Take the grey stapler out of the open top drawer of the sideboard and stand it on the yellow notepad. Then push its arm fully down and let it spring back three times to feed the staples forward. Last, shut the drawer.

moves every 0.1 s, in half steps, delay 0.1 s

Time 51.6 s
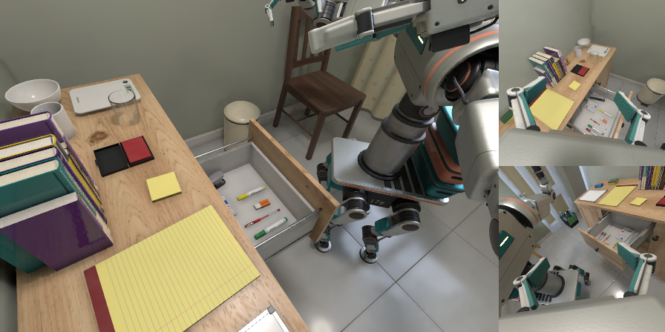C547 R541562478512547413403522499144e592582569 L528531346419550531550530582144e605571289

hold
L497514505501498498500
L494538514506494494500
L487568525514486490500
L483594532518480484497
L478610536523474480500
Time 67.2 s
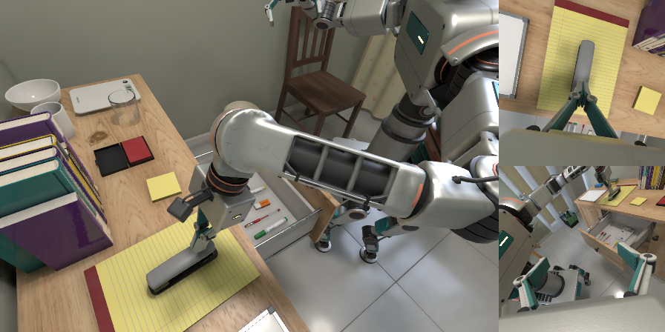C547 R541562478512547413403522499144e592582569 L480611305471595486442494581000e581560299

L500518500
L503548503
L507556504
L506540505
hold
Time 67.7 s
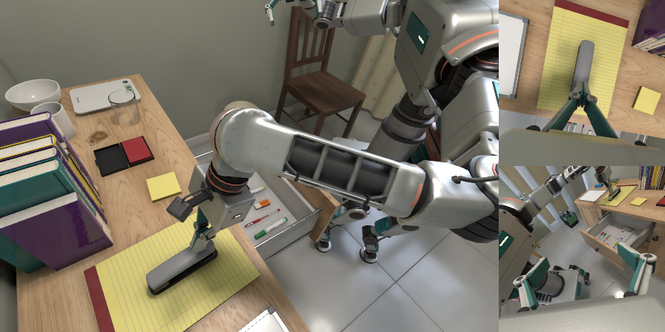C547 R541562478512547413403522499144e592582569 L480616306470594486442494581000e582561298

L502518501
hold
hold
hold
L500484500
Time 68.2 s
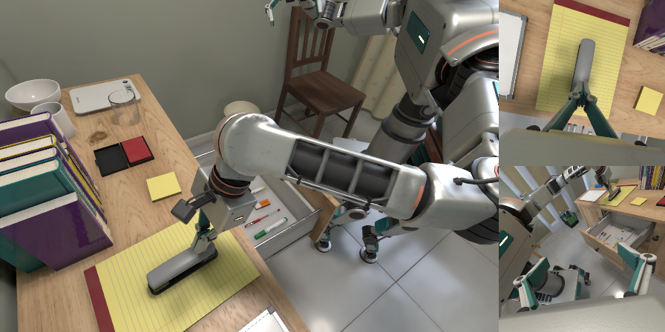C547 R541562478512547413403522499144e592582569 L480616306470594485442494581000e583561298

L501452502500500500500
L502424506
L510416518
L527440546
L544474574499500502500
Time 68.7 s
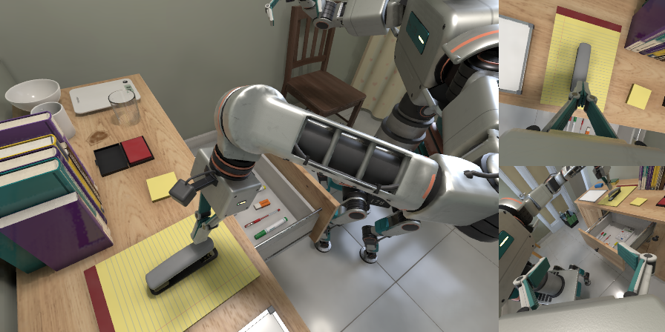C547 R541562478512547413403522499144e592582569 L482604307469594485442494581000e583559298

L560502599
L568516611499502502500e523496487
L572524618499502502500
L572530618
L572530620501502502500
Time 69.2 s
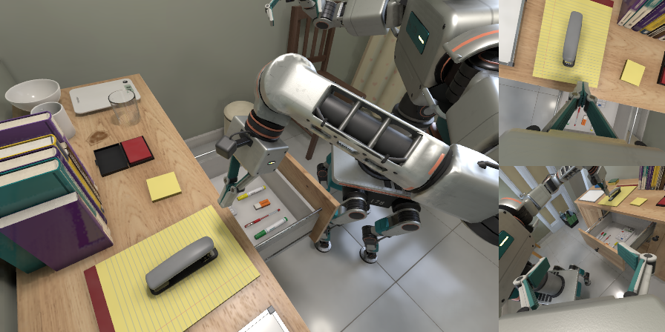C547 R541562478512547413403522499144e592582569 L496606331466593484443494582000e587558295

L572530620501502502500
L572530620501502502500
L572528618499502502500
L572528618
L572528620499502502500e447510533
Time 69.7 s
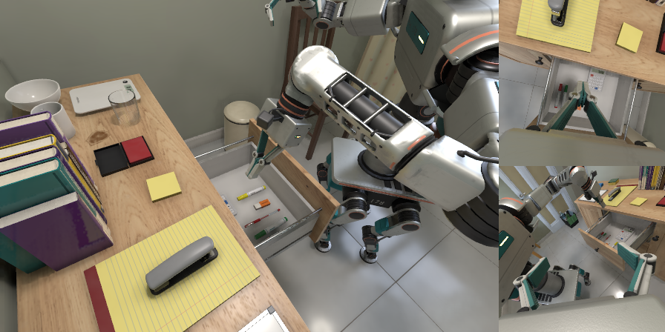C547 R541562478512547413403522499144e592582569 L511612356463592483444493583000e582560298

L572528618
L572528618501502502500
L572528618501502502500
L572528618499502502500e415500576
L572528620e407480593
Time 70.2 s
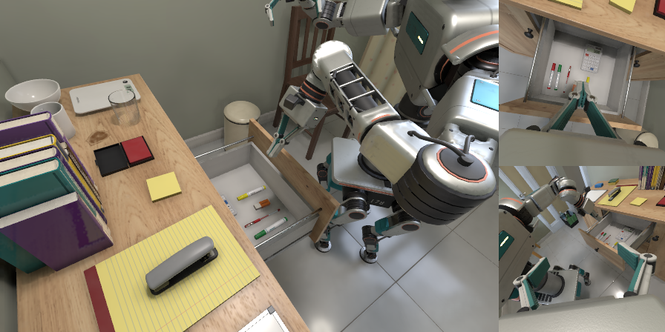C547 R541562478512547413403522499144e592582569 L526618382461591483445492583000e567563310

L572526618499500502500e404464609
L572528618499502502500e405456626
L571532616499502502500e411456645
L563542617499502502500e420460654
L553556611e434470660
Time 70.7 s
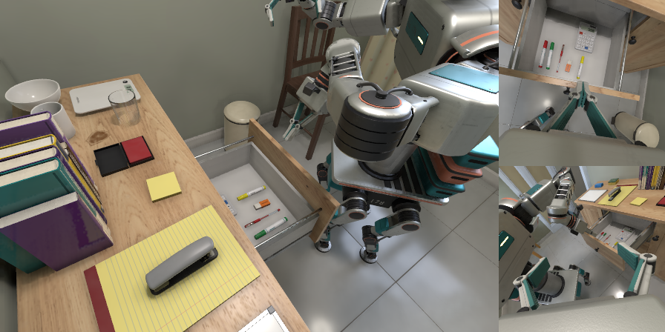C547 R541562478512547413403522499144e592582569 L539623404458589482446492584000e551556331

L530580597e452486642
L505602578e469502616
L479614555502500499500e482514585
L461612535e491530551
L449584510
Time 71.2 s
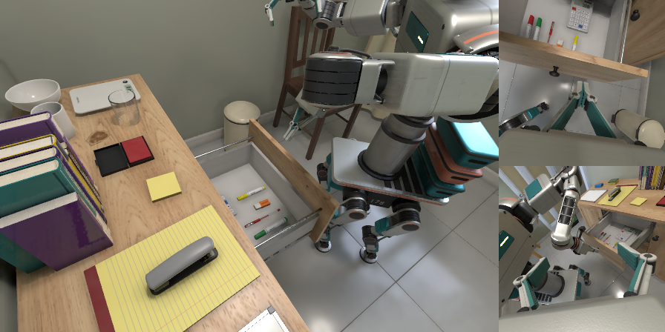C547 R541562478512547413403522499144e592582569 L542642422457588481446492584000e540553361

L445552492
L460524485
L478508490
hold
hold
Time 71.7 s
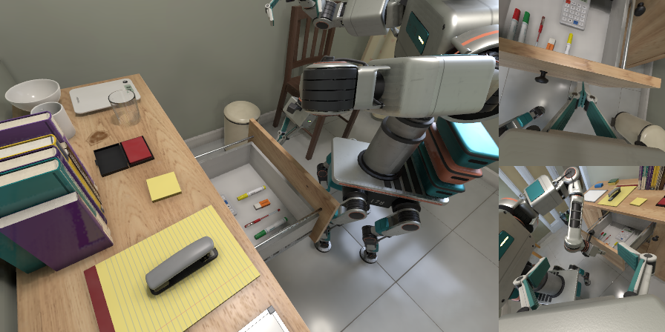C547 R541562478512547413403522499144e592582569 L534651422458589482446491584000e540557360

hold
hold
L489500491
L474500483
L461500474
L453500470
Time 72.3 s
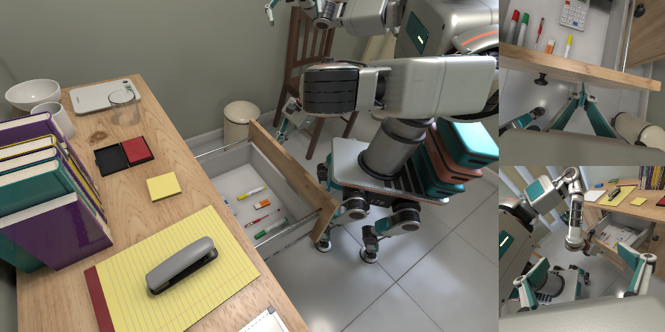C547 R541562478512547413403522499144e592582569 L532651420458589482447491584000e541557357

L433500460499498502500
L420500449497498505500
L410502444
L405502441498500507500
L401502438498498507500
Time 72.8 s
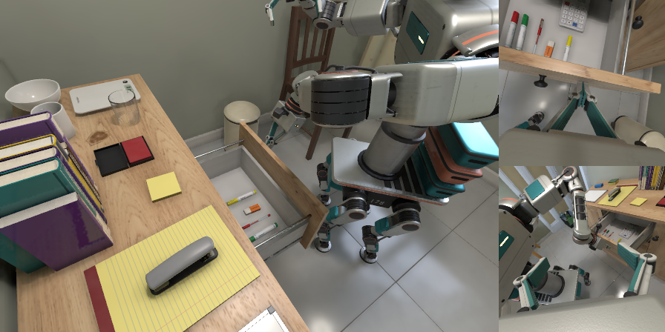C547 R541562478512547413403522499144e592582569 L521651413458589482447492584000e543557349

L400502439496498507500e515494460
L400502439e513494467
L400500439496500507500e512496471
L401500438e512500471
L401500438496500507500
